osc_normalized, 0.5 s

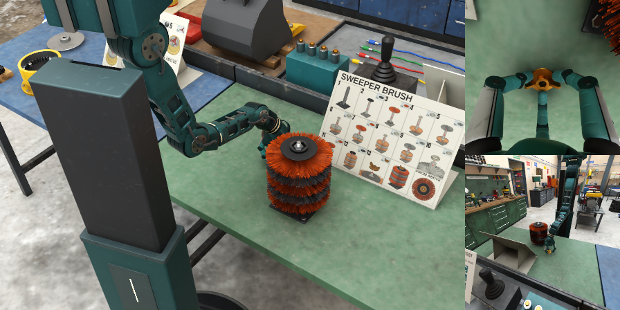R 445 -184 16, 0 0 -100, -79 62 0, 39, tips 0 -27 152, 24 14 152, -24 14 152. Base. Camera -794 -607 1217, 68 32 -66, 36 -93 -7

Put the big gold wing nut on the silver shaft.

[0.000, 0.000, 0.000, 0.000, 0.000, 0.000, 0.75, 0.000, 0.095, 0.002, -0.077, -0.045, -0.007, 0.082, -0.048, -0.006, 0.000, 0.000, 0.000]
